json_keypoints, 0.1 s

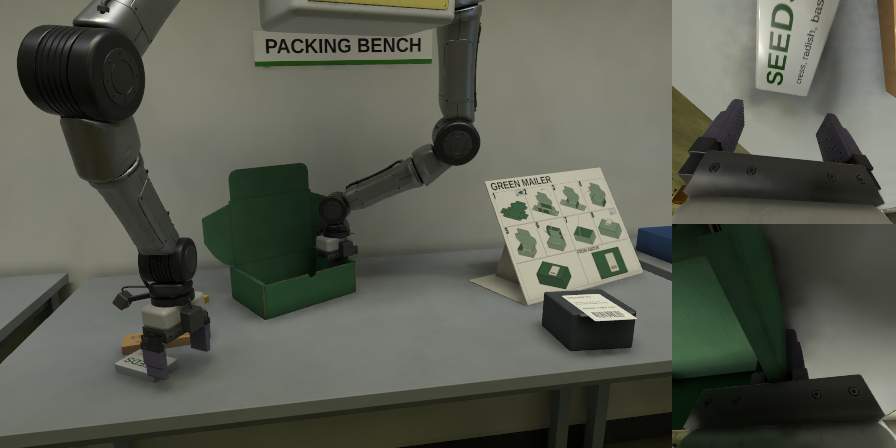R 261 -70 831, 0 0 -100, 20 -98 0, 9. L -9 354 840, 0 0 -100, 63 -78 0, 90. Base. Camera -803 417 1245, 88 -40 -24, -42 -91 -3
{"right": {"points": [260.7, -70.6, 951.1, 257.7, -55.8, 831.2, 263.7, -84.6, 831.1]}, "left": {"points": [-8.9, 354.5, 960.1, 25.8, 311.4, 840.3, -43.1, 397.2, 840.0]}, "base": [0.0, 0.0, 0.000]}

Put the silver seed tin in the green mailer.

{"right": {"points": [260.6, -70.6, 951.1, 257.7, -56.3, 831.2, 263.6, -84.3, 831.1]}, "left": {"points": [4.1, 367.5, 959.1, 38.8, 324.4, 839.3, -30.1, 410.2, 839.0]}}
